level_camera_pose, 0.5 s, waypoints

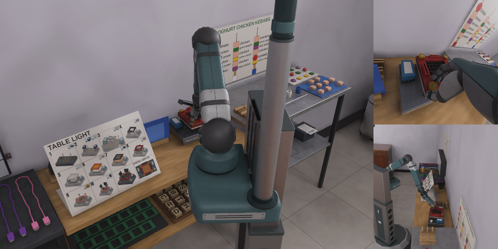R 1 912 1458, -27 96 8, 27 0 96, 34, tips 14 24 124, 23 70 125, 6 76 125. Base. Camera 1033, -2 54 84, 100 3 0
R500728614473596508527500596034t500500500i500500500m500500500 B500500500

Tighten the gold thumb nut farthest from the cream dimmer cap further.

R495723624493600505495495600032t501500500i500499500m500494500
